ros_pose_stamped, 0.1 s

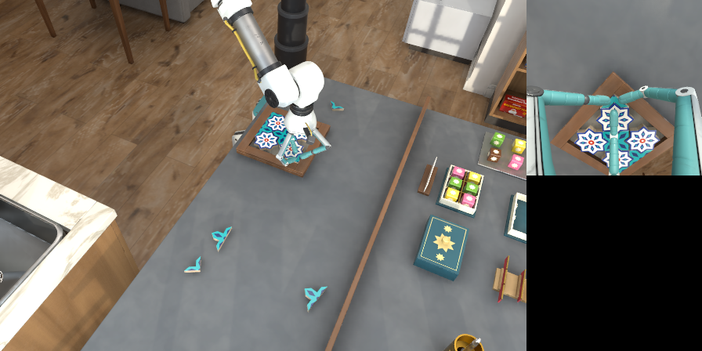R 302 -693 18, 1 -1 -100, -98 -19 -1, 19, tips 0 -14 167, 13 7 168, -16 8 168. Base. Camera 564 -1480 967, -27 57 -78, 90 43 0
pose: {position: {x: 0.3022, y: -0.6929, z: 0.0180}, orientation: {x: 0.771, y: -0.637, z: 0.005, w: 0.000}}
gripper: {position: 0.0185}
thumb: {thumb_x: 0.0000, thumb_y: -0.0142, thumb_z: 0.1667}
index: {index_x: 0.0134, index_y: 0.0070, index_z: 0.1680}
middle: {middle_x: -0.0157, middle_y: 0.0083, middle_z: 0.1675}
base: {forward: 0.0000, left: 0.0000, turn_left: 0.000}

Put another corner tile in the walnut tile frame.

pose: {position: {x: 0.3024, y: -0.6829, z: 0.0355}, orientation: {x: 0.783, y: -0.619, z: 0.057, w: 0.020}}
gripper: {position: 0.0368}
thumb: {thumb_x: 0.0000, thumb_y: -0.0247, thumb_z: 0.1674}
index: {index_x: 0.0215, index_y: 0.0120, index_z: 0.1680}
middle: {middle_x: -0.0216, middle_y: 0.0123, middle_z: 0.1675}
base: {forward: 0.0002, left: 0.0000, turn_left: 0.000}
